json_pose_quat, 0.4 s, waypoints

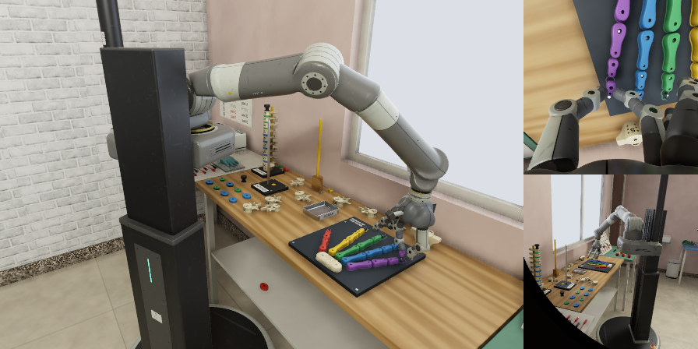R 296 -616 59, 4 5 -100, 64 77 6, 8, tips 0 -18 176, 30 114 166, 0 14 178, -30 114 165. Base. Camera -665 -705 644, 78 50 -37, 54 -84 0
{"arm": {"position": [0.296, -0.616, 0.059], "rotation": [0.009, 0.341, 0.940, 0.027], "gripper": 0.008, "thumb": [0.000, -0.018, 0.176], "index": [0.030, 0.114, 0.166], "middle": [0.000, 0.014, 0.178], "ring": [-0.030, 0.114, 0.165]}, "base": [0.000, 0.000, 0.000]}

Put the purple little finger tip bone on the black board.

{"arm": {"position": [0.295, -0.617, 0.053], "rotation": [0.009, 0.341, 0.940, 0.024], "gripper": 0.000, "thumb": [0.000, -0.016, 0.175], "index": [0.030, 0.115, 0.165], "middle": [0.000, 0.010, 0.177], "ring": [-0.030, 0.114, 0.166]}}
